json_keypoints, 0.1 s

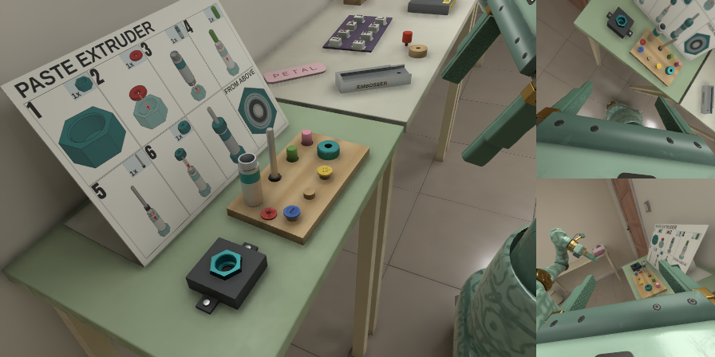R 397 -91 329, 37 93 -7, 92 -37 -15, 110. L 332 363 256, 43 -5 -90, 21 -96 15, 110. Base. Camera 369 758 478, 32 -71 -63, -94 -34 -9
{"right": {"points": [353.4, -202.7, 338.0, 337.6, -67.1, 339.2, 456.7, -115.5, 319.6]}, "left": {"points": [279.7, 368.9, 363.8, 345.6, 300.5, 265.8, 317.9, 426.0, 245.9]}, "base": [0.0, 0.0, 0.000]}

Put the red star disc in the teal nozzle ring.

{"right": {"points": [355.7, -207.5, 336.5, 339.9, -71.9, 338.2, 458.9, -120.1, 318.1]}, "left": {"points": [282.7, 364.5, 364.2, 348.4, 296.6, 265.6, 320.6, 422.1, 246.4]}, "base": [16.4, -31.4, -0.001]}
